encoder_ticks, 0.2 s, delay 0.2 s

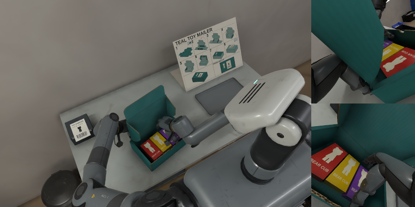R joints 48 40 -91 104 9 -65 88, 499 -28 53, 2 -10 -100, 98 20 0, 96, tips 17 -28 115, 29 105 124, 6 99 125, -17 100 121. L joints 39 38 -49 72 107 -51 -67, 575 83 55, -4 -28 -96, -21 94 -27, 85, tips 17 4 124, 28 -97 125, 6 -97 125, -13 -41 67. Torso joints 748. Base. Camera -31 251 1074, 56 -25 -79, -48 -87 -7
2597,2507,1009,3237,2148,1307,3050,96,17,-28,115,29,105,124,6,99,125,-17,100,121,2489,2481,1485,2872,3260,1462,1287,85,17,4,124,28,-97,125,6,-97,125,-13,-41,67,748,0,0,2048

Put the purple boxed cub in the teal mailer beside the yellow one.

2642,2590,1057,3415,2263,1222,3020,96,17,-30,114,29,109,122,6,104,125,-18,104,121,2489,2482,1485,2873,3260,1463,1288,85,17,4,123,29,-98,124,6,-97,124,-13,-41,67,748,0,0,2048
